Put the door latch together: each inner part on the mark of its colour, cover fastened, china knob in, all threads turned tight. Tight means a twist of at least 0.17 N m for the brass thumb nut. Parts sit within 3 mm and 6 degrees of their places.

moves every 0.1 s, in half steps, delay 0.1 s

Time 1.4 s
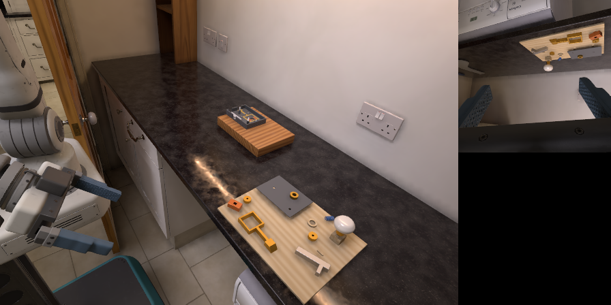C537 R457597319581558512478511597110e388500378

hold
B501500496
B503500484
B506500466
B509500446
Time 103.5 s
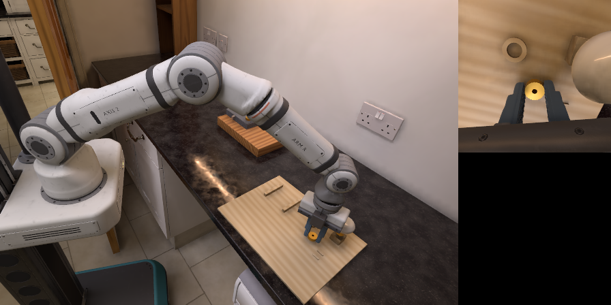C537 R567658359500600500581500442024e488551372

R497420505
R498412510500498500500
R495408520501494498500
R490412535500486496500
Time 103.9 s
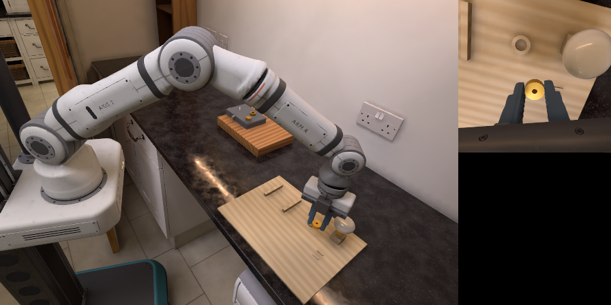C537 R567643360500600500582500442024e484544373

R482436562501470489500
R476464588500454482500
R473482604498446477500
R472488606496442476500
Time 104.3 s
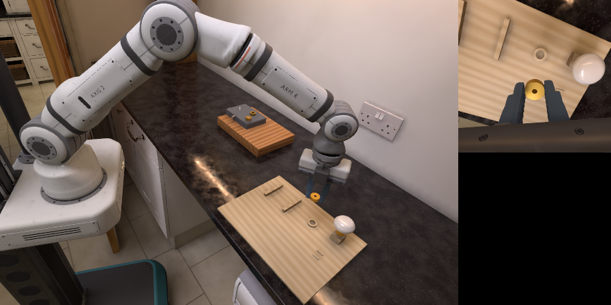C537 R564630373508600501591493460024e475532379

R472490606495442478500
R471492608492442479500
R470492610492444480500
R468494609492444485500
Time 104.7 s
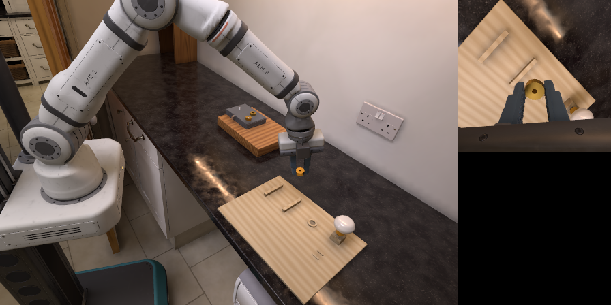C537 R558628395524597503597476501024e464522389

R467496606490446489500
R467498606489446490500
R466498608490446493500
R466498608491446496500
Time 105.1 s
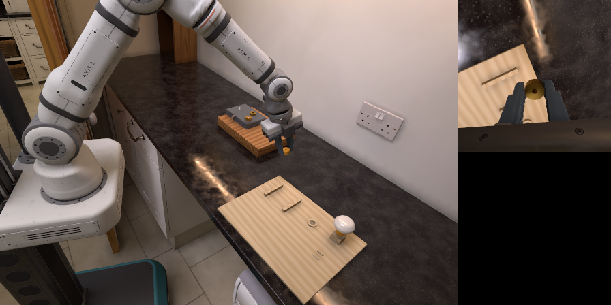C537 R552627418531595507586469541024e458518398

R466498608490446498500
R466500608490446498500
R466500610491446496500
R466500610491446496500
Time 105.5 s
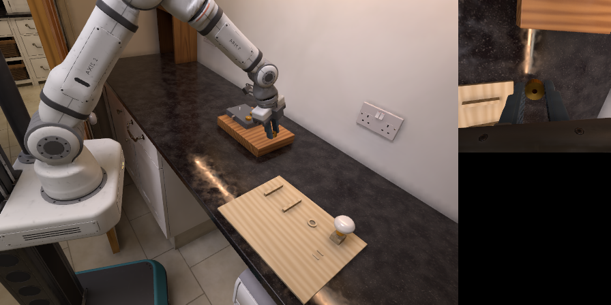C537 R545627441530595512562471573024e455518406

R465500607488446497500
R465502607487446498500
R463504606484446501500
R464504605482446505500
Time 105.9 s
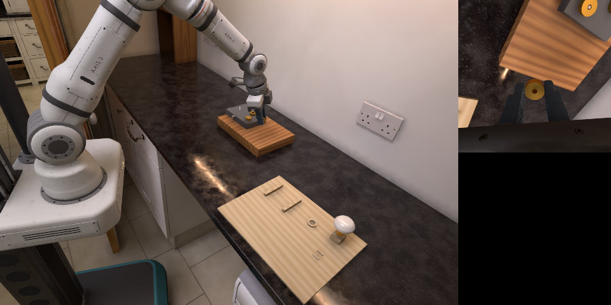C537 R538627464527595515528478593024e454521416

R464506605480444508500
R462506604481444511500
R462508604481442513500
R462508604482442516500
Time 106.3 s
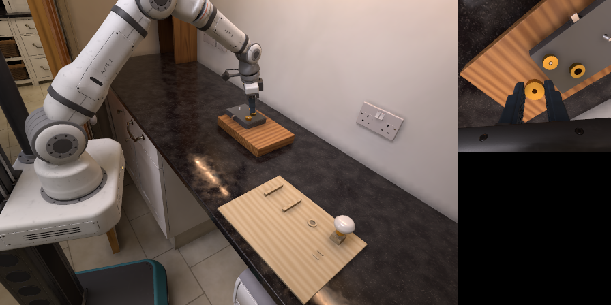C537 R530628486516598510489492599024e455528429

R464508600483444516500
R465508592486450515500
R475514568493466510500
R485520541497484505500
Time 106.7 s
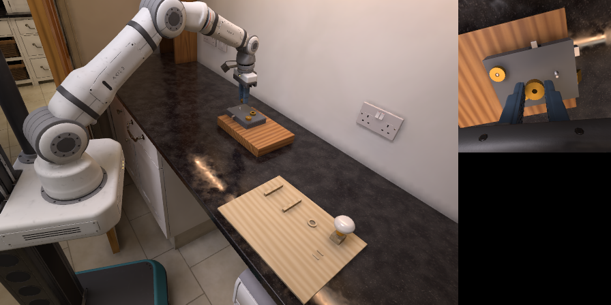C537 R522630507503600501451500587024e458543444

R493514519
R497506507
hold
R500500500
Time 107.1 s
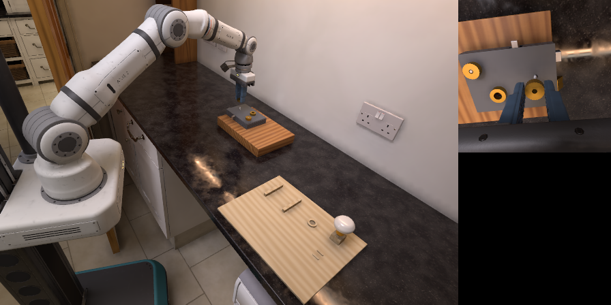C537 R520633513500600500445500583024e459548448

hold
hold
R502514501
R504528502500498500500
